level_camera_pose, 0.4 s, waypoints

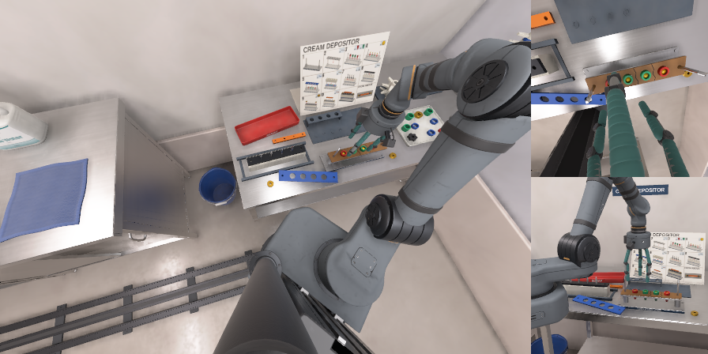R 368 621 376, -1 100 -1, 70 1 71, 84. Base. Camera 766, 0 93 36, 100 0 0
R592655344499600499570501571084 B500500500

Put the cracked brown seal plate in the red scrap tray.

R605665348500600500570499572084
